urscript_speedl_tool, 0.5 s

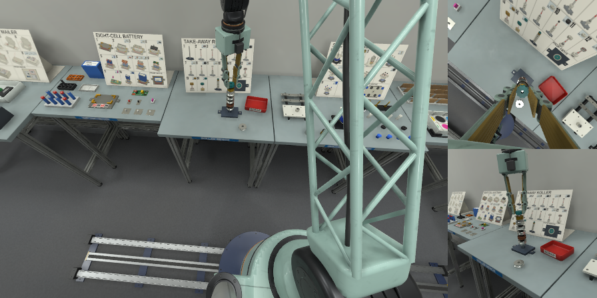R 36 566 756, 0 100 0, 87 0 50, 35. Camera 788, 0 85 53, 100 0 0

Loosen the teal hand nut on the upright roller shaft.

speedl(in_tool([0.000, 0.000, 0.001, 0.00, 0.00, -1.49]), a=5)
rq_move(221)
